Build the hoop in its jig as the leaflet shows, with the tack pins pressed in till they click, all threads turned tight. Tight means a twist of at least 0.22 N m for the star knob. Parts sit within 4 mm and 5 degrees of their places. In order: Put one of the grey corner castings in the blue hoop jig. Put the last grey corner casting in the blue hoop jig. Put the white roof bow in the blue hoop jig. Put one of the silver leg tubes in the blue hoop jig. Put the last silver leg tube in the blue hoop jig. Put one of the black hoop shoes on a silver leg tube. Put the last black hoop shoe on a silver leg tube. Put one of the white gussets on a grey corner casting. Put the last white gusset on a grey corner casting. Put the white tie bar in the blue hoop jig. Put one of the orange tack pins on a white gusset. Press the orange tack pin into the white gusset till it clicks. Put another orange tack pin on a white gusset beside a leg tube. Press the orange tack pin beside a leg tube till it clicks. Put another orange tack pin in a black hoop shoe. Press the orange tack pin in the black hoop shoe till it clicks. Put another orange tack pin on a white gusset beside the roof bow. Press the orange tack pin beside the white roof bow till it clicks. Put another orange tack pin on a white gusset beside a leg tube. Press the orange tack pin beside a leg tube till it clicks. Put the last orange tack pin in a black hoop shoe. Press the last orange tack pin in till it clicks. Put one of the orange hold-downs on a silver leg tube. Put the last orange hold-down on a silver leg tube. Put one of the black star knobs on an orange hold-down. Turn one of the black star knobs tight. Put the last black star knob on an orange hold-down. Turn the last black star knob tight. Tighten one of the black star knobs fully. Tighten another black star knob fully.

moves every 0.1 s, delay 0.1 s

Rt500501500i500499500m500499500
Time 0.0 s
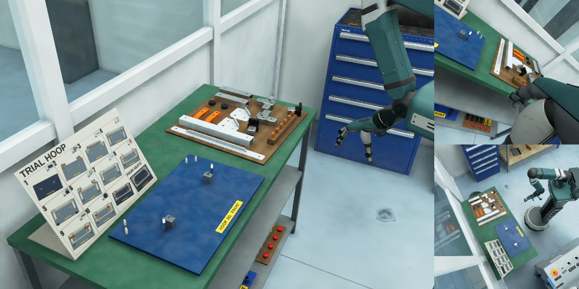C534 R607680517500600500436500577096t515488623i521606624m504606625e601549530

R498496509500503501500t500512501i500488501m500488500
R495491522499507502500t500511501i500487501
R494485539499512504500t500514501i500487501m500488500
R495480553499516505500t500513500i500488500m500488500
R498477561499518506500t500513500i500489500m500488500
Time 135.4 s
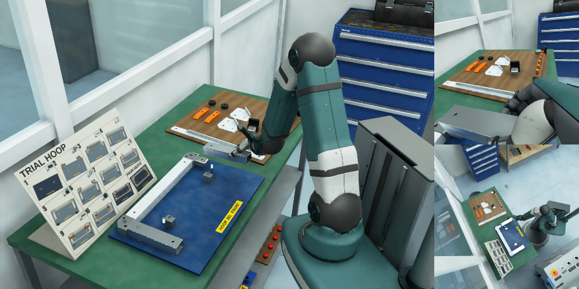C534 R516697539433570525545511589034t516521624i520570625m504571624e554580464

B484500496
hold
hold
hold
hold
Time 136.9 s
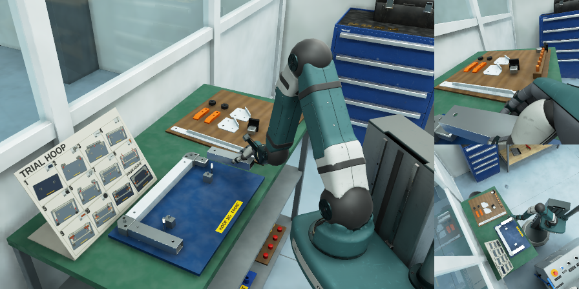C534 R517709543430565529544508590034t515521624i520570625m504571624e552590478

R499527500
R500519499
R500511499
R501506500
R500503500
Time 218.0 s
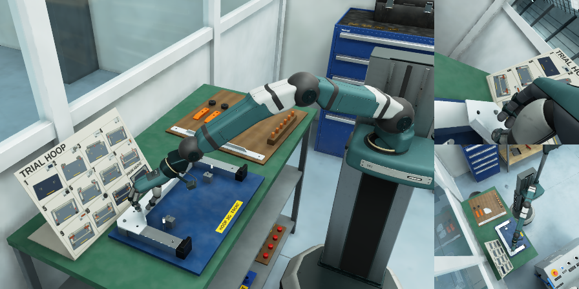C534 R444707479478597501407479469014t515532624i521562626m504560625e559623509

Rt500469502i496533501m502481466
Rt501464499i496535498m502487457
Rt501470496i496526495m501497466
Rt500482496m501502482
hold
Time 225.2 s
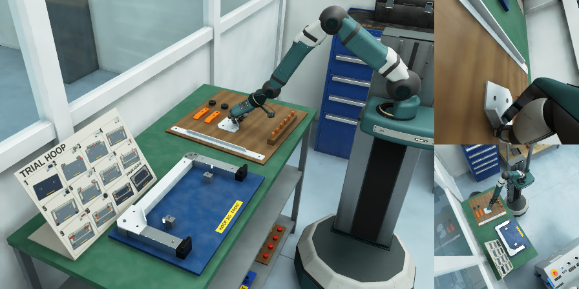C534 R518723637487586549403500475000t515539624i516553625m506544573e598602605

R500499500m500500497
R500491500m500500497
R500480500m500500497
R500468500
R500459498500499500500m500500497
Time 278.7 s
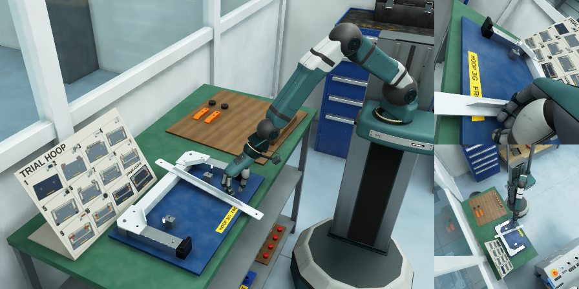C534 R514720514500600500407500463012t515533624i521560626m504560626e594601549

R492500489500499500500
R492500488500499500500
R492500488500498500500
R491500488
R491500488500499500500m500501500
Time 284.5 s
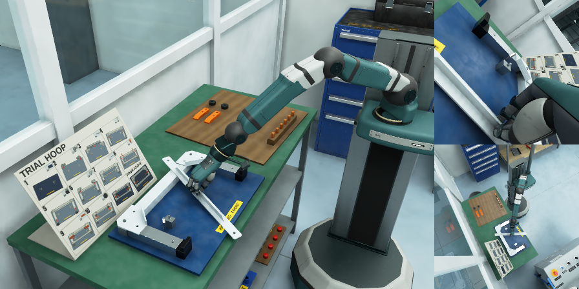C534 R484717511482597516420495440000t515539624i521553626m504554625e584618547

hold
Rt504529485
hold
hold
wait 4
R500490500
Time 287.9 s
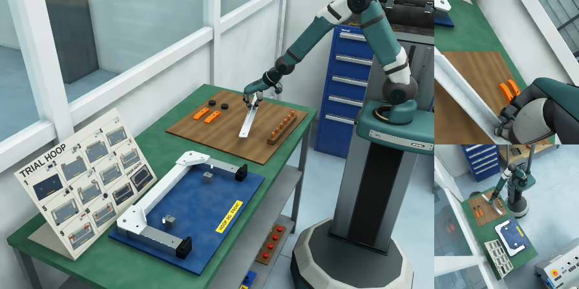C534 R540700633503599515404498527000t515541624i521553626m505554625e618579595

R550501533499513499500
R541501525499510499500
R525501514500506499500
hold
R502499503
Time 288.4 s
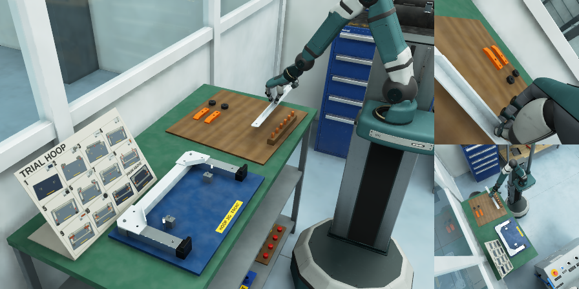C534 R560701645506599513410500544000t515541624i521553626m504554625e625577598

hold
hold
hold
B501500500
B506500500
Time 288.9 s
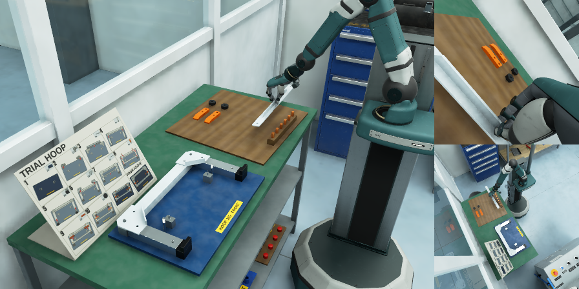C534 R560701645506599513410500544000t515541624i521553626m504554625e625577598

B513500500
B521500500
B528500500
B535500500
B542500500
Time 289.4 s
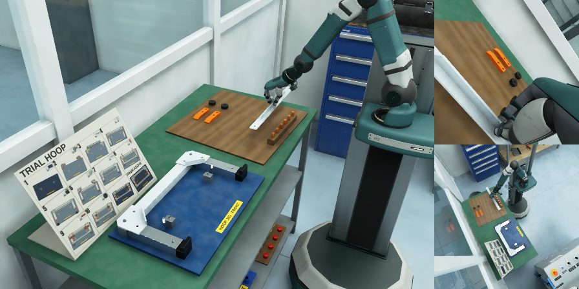C534 R556701637506599513410500544000t515541624i521553626m504554625e620577588

B548500500
B553500500
B558500500
B562500500
B566500500
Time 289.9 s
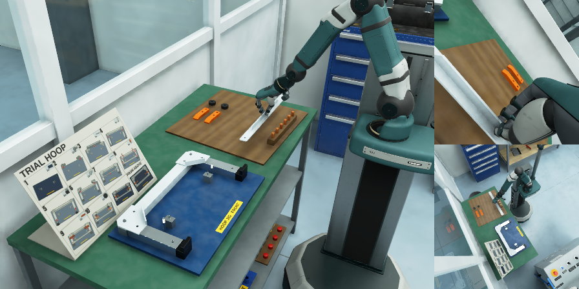C534 R545701616506599513410500544000t515541624i521553626m504554625e611577568

B570500500
B572500500
B574500500
B575500500
B576500500
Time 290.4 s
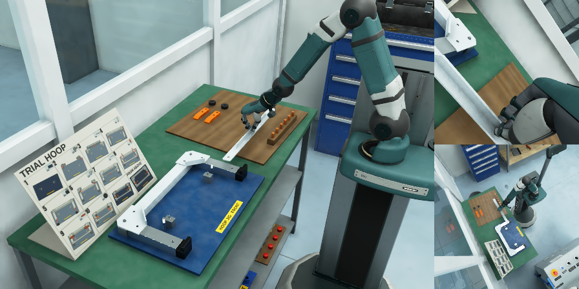C534 R528701579506599513410500544000t515541624i521553626m504554625e591577528

B576500500
B575500500
B573500500
B570500500
B567500500
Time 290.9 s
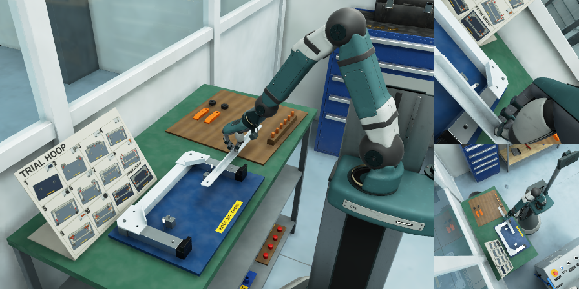C534 R510701544506599513410500544000t515541624i521553626m504554625e574577494

B564500500
B559500500
B554500500
B548500500
B543500500
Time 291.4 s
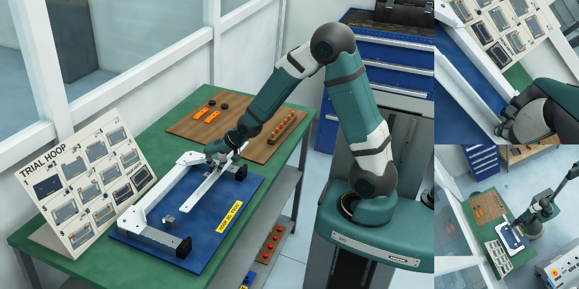C534 R498701518506599513410500544000t515541624i521553626m504554625e563577471

B536500500
B529500500
B522500500
B515500500
B508500500
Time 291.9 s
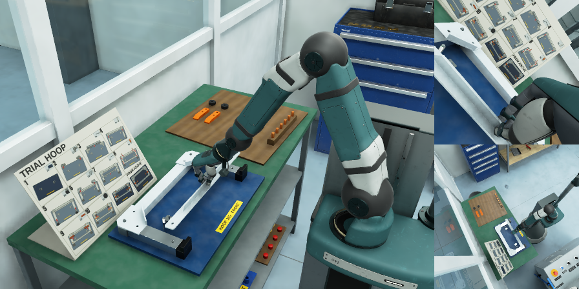C534 R490701502506599513410500544000t515541624i521553626m504554625e555577454

hold
hold
hold
hold
R501509497502499502500
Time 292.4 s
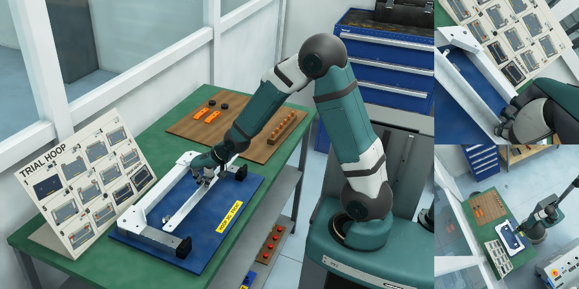C534 R489701501506599513410500544000t515541624i521553626m504554625e554577453

R503519495504499504500
R503523495503499504500
R501520497502499502500
R501515499
R500509500
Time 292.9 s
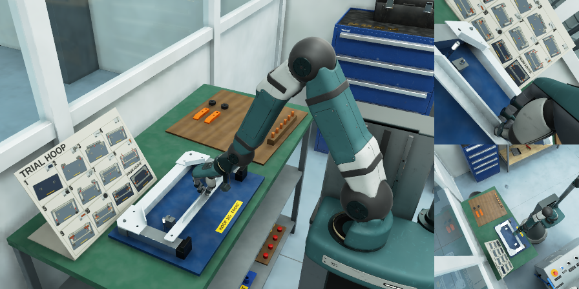C534 R490710499502598518410494542000t515541624i521553626m504554625e548581457

R500503500
hold
hold
R500501500
R500503499t504528486
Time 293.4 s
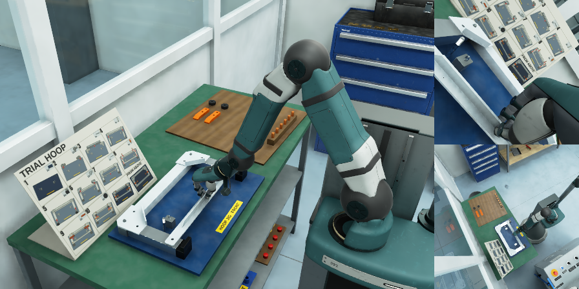C534 R490712499502598518410494542000t515541624i521553626m504554625e547582458

R501504499
R501504500
R500503500
hold
hold
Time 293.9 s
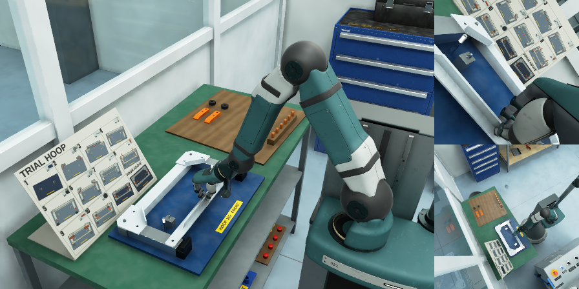C534 R490714499502598518410494542000t515540624i521553626m504554625e546583459

hold
R501501500t502515494i499489495m500495497
Rt500501500i500499500m500499500
Rt500498500i500502500m500502500
R500501500500500500500t500496500i500504500m500504500
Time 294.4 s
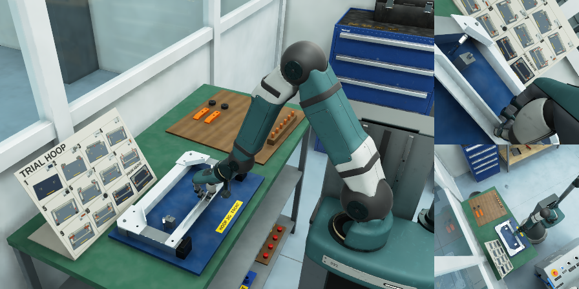C534 R490714499501598518410494542001t515539624i521555626m504555625e546583459

Rt500494500i500508500m500506500
Rt500494500i500507499
Rt500494500i501506499m500503500
Rt500494501
R501498500i500499501
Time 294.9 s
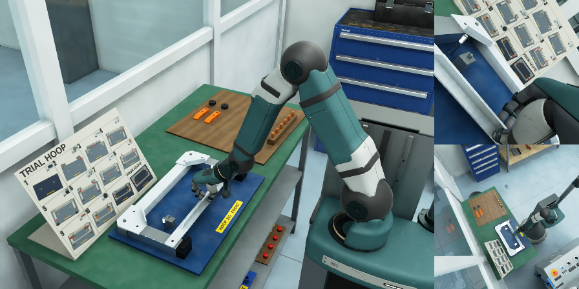C534 R490714499501598518410494542012t515534623i521562625m504561625e546583459

R501494500i500498501
R500487500t501500500
R499480500t500503500
R500481500
Rt500502500
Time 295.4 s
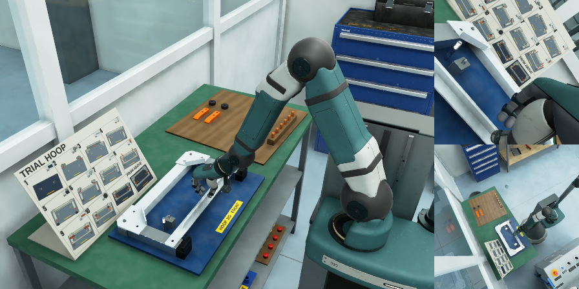C534 R490708499501598518410493542014t515532624i521560626m504561625e550580456

hold
hold
hold
Rt500499500i500502500m500499500
Rt500490502i499513503m500492494
Rt500474502i497530502m501482476
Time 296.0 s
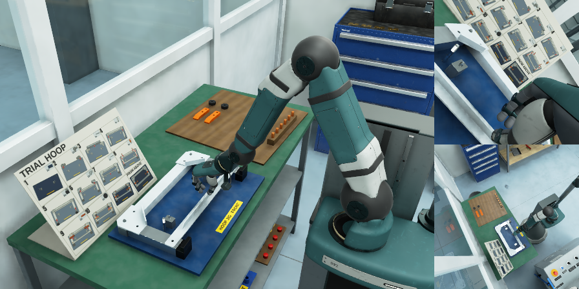C534 R490707499501598518410494542013t515533624i521561626m504560625e551579455

Rt500463500i496538499m501485461
R500499500t500464497i495532495m502492459
Rm501499475
hold
Rm500500495
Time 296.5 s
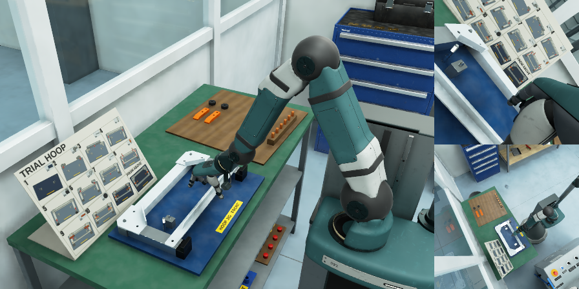C534 R490706499501598518410494542068t515489623i516601625m506543577e551579455

hold
R498499495t500511501i499489500
R495496485499498501500
R491495473497497501500t500514501i500490500
R489496462496495500500t500512500i500491499
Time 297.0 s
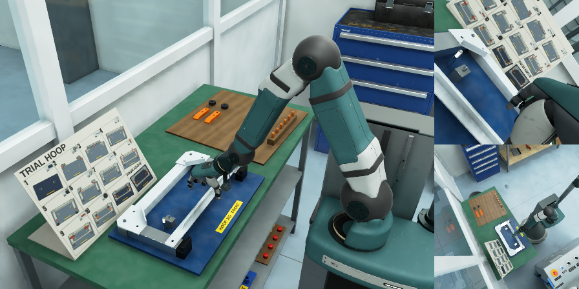C534 R488705493500599516409494540052t515500624i515590625m506543574e552578452

R489499455495494500500t500512500i500488500
R489500452495494500500t500512500i500488500
R491500451495494500500t500511500i500488500
R493500450495494500500t500510500i500488500
R495500450495494500500t500509500i500488500
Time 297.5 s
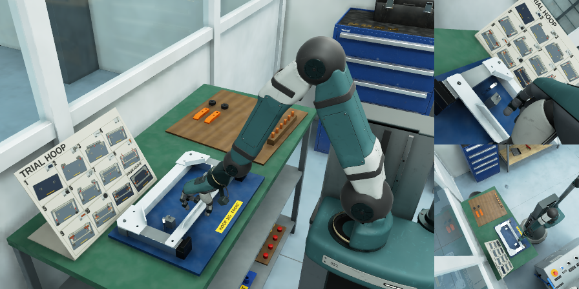C534 R484705469499600508405497530027t515517625i515574625m506543574e552576444

R497500450495494500500t500509500i500495500
R500500453495494499500t500510500i500495500
R501500460495495499500t501506499i501491498
R501500473t500503500i500497500
R500500486t500508498i501491498m500501499
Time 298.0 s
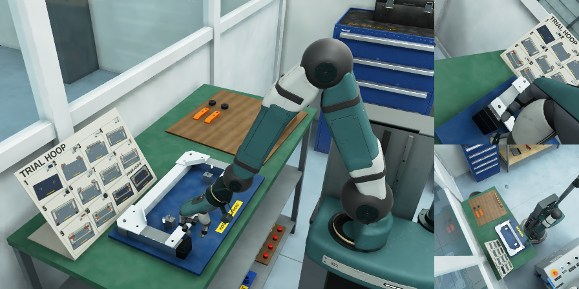C534 R484705450500600501403500522011t515528624i515563625m506543574e553574438

Rt501517495i502486495m500500497
Rt500501500i500502500m500500501
R500500499500500500500t500495502i499508502
hold
hold
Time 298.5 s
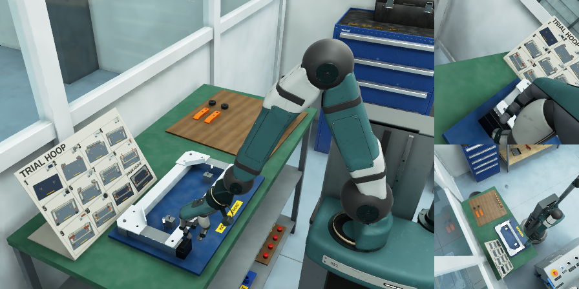C534 R485705448500600500402500522008t515530624i516563625m506543575e553574437

hold
R499500499t500499500
hold
R500500500
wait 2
B495500500
B486500500
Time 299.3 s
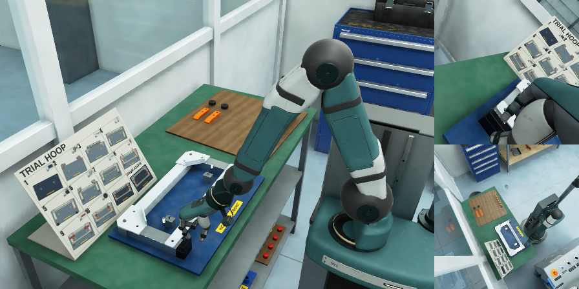C534 R484705448500600500402500522010t515529625i515564625m506543575e553574437

B475500500
B464500500
B455500500
B447500499
B441500499
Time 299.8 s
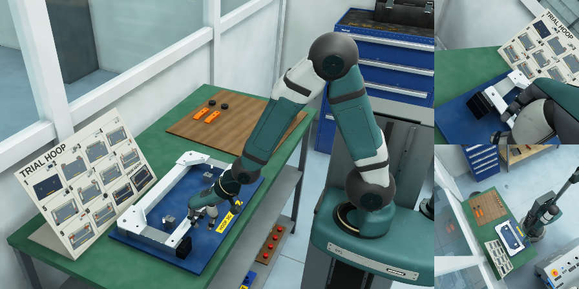C534 R491705460500600500402500522010t515529625i515564625m506543575e559574449

B435500500
B431500500
B429500499
B429500499
B431500500
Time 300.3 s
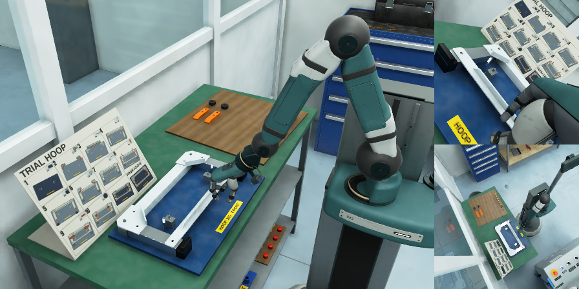C534 R507705495500600500402500522010t515529625i515564625m506543575e578574487

B434500500
B439500500
B445500499
B453500499
B462500500
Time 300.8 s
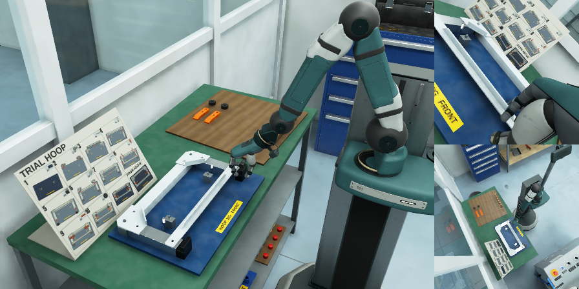C534 R522705524500600500402500522010t515529625i515564625m506543575e591574514

B471500500
B482500500
B492500499
B499500494
B502500484
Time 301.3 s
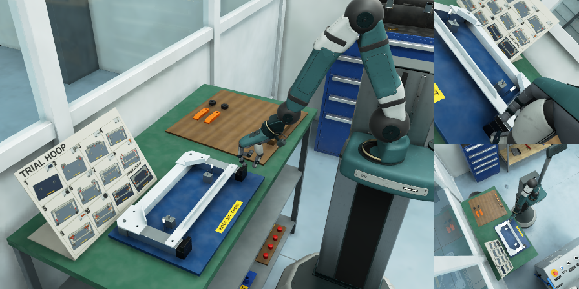C534 R526705533500600500403500522010t515529625i515564625m506543575e595574522

B503500472
B504500460
B504500449
R500500500 B505500440
R500500501 B506500433
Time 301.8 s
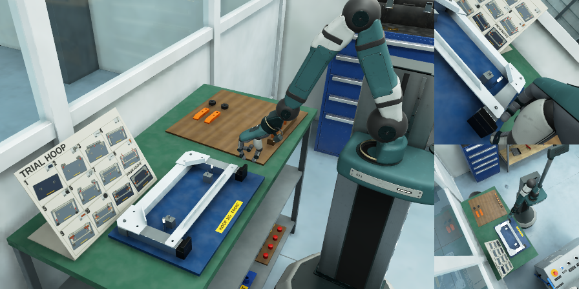C534 R527705546500600500406500535010t515529625i515564625m506543575e593574526

B506500427
B506500422
B507500419
B507500418
R500500500 B507500418
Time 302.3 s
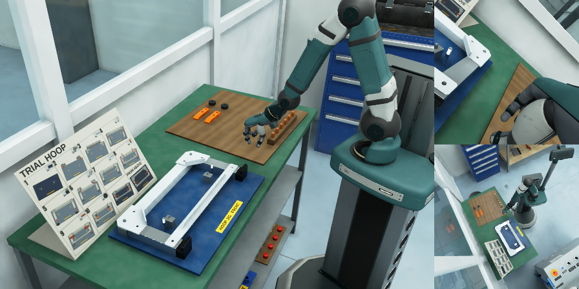C534 R534705572500600500419500559010t515529625i515564625m506543575e593574535

B507500421
B506500426
B506500432
B505500440
R500500500 B504500450
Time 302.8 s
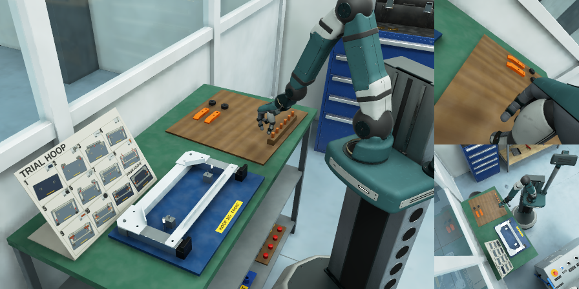C534 R547705593500600500436500577010t515529625i515564625m506543575e594574542

B503500460
B503500471
B502500483
R499500499
hold
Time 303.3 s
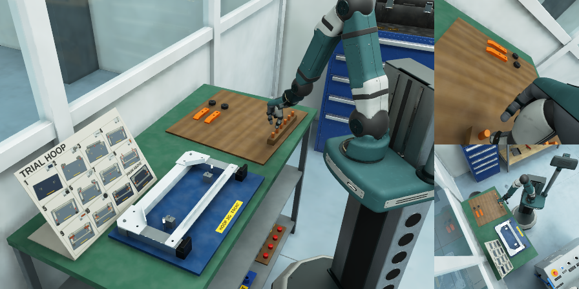C534 R555705602500600500447500585010t515529625i515564625m506543575e595574546

hold
R499505499 B500500500
R498511498500499500500
R498517498
R499519499500499499500
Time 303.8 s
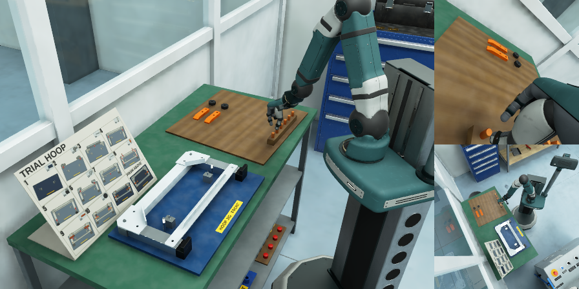C534 R555708602500600500447500585010t515529625i515564625m506543575e593576549

R500518499
R500514499
R499509500
R499505500
R500503500
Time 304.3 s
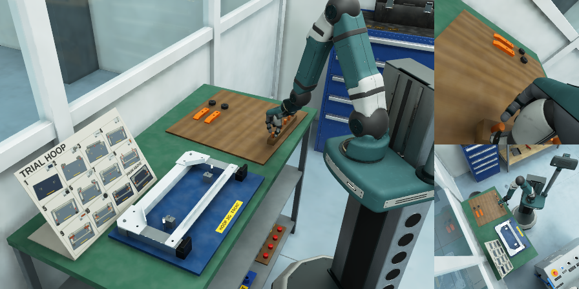C534 R554715602500600500446500584010t515529625i515564625m506543575e589580554

hold
hold
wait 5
Rt500506500i500496500
hold
Rt500506500i500495500
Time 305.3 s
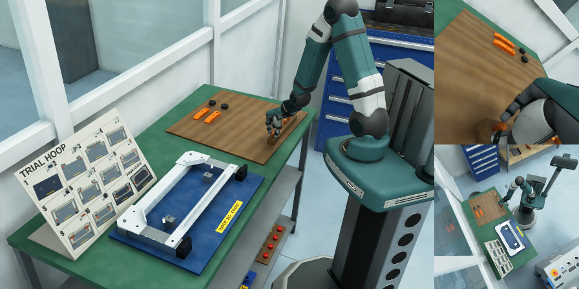C534 R554716602500600500446500584005t515532625i515562625m506543575e589580555

Rt500506500i501495500
Rt500505500i501495500
Rt500503499i500497499m500500499
R500500500t501508497i501493497m500500497
Rt501513495i502488495
Rm500500497
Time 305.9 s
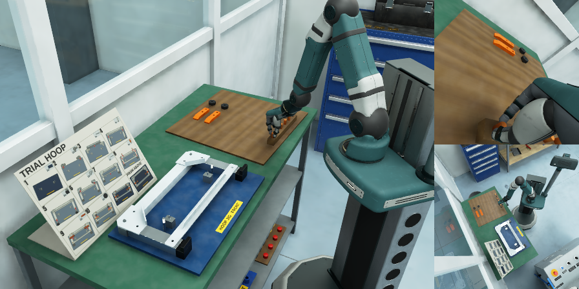C534 R554716602500600500446500584001t516536625i516559625m506543573e589580555

Rt501513496i502487496m500500497
Rm500500497
Rm500500497
Rm500500497
R500494500
R500485500t501513495m500500497
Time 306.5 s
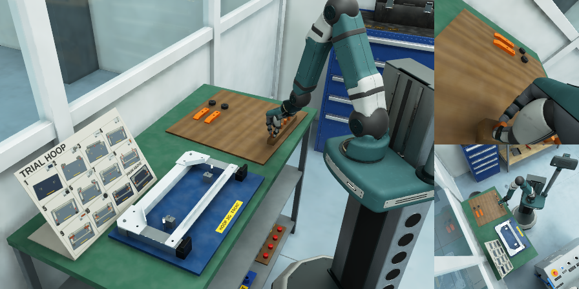C534 R555716602500600500446500584000t516536625i516558625m506544568e589580555

R499473500
R497462500500499500500m500500497
R483462499500496500500
R460472497500491500500
R442485494500487500500t501513496m500501498
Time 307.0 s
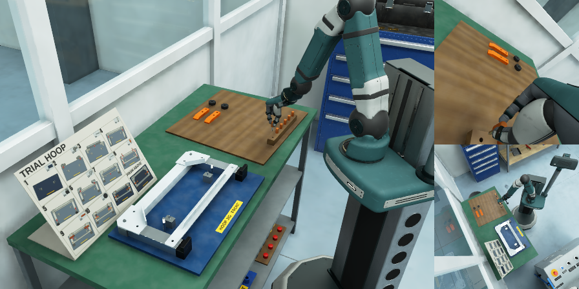C534 R552701602500600500444500583000t516536624i516558625m506544565e596573543

R434494489500485500500
R432499483500485500500
R432500478500485500500
R433501473500486501500
R434501469500486501500
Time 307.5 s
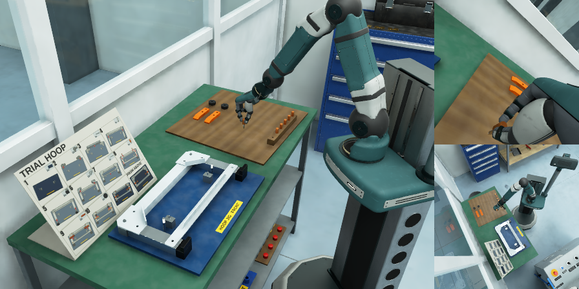C534 R517697594501600500423501564000t515536624i516558625m507545563e582577542

R437500465500486501500
R439500462500487501500
R441501458499487501500
R443501455499487500500
R446501452500487501500
